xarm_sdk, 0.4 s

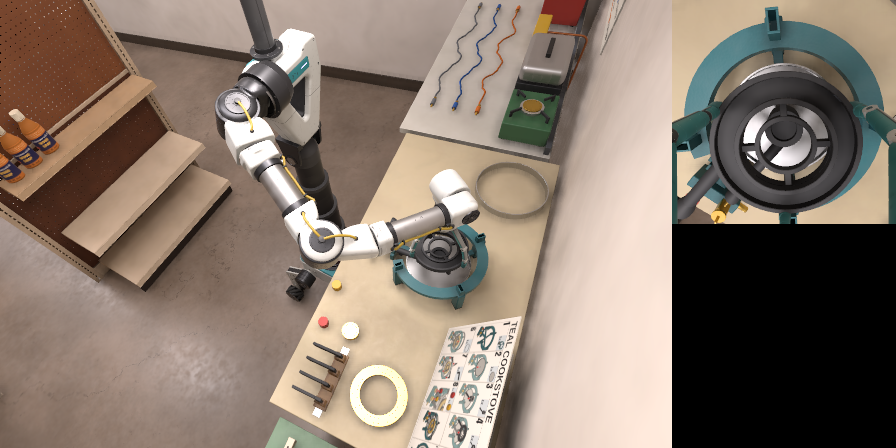R 529 -47 140, 0 0 -100, 25 -97 0, 163, tips 0 -86 200, 76 46 199, -76 45 199. Base. Camera 724 -667 1222, -41 41 -82, 83 54 -14
arm.set_servo_cartesian([528.9, -46.8, 140.1, -179.9, -0.1, 14.7])
arm.set_gripper_position(791)
arm.move_thumb(0.0, -86.0, 199.8)
arm.move_index(76.0, 45.7, 199.4)
arm.move_middle(-76.3, 45.4, 199.5)
base.move(0.0, 0.0, 0.0)

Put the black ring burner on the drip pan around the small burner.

arm.set_servo_cartesian([528.2, -47.4, 109.6, -179.8, 0.2, 14.7])
arm.set_gripper_position(719)
arm.move_thumb(0.0, -51.1, 204.1)
arm.move_index(28.0, 18.3, 203.5)
arm.move_middle(-29.3, 16.8, 203.5)
base.move(0.1, -0.1, 0.0)
